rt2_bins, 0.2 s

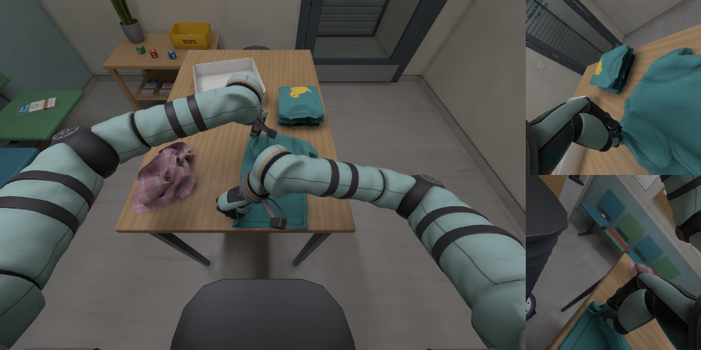R 333 69 859, 0 0 -100, 0 100 0, 0, tips 13 26 104, 18 37 104, 3 36 104. L 573 22 890, 1 16 -99, -92 38 6, 0, tips 13 -33 105, 18 -44 106, 4 -31 101. Base. Head 0 48. Camera 156 0 1318, 54 0 -84, 0 -100 0

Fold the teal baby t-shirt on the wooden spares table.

0 128 133 130 128 128 128 255 128 128 128 128 128 128 128 128 128 129 143 134 142 126 136 255 128 128 128 128 128 128 128 128 128 128 128 128 128 128
